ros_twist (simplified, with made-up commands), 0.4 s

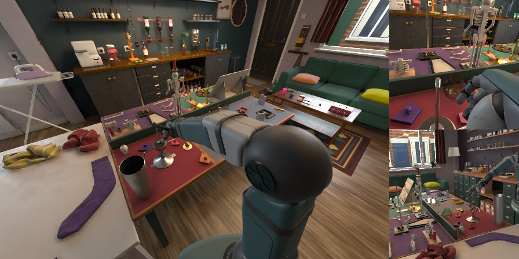R 565 253 993, 15 55 -82, 97 -24 1, 36, tips 15 12 112, 15 82 113, 6 44 74. Camera 25 161 1455, 78 -11 -62, -14 -99 0

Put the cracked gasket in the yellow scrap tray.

twist: {linear: {x: 0.007, y: 0.028, z: -0.041}, angular: {x: 0.00, y: 0.00, z: 0.04}}
gripper: {position: 0.037}
thumb: {thumb_x: 0.000, thumb_y: 0.000, thumb_z: 0.000}
index: {index_x: 0.000, index_y: 0.000, index_z: 0.000}
middle: {middle_x: 0.000, middle_y: 0.000, middle_z: 0.000}
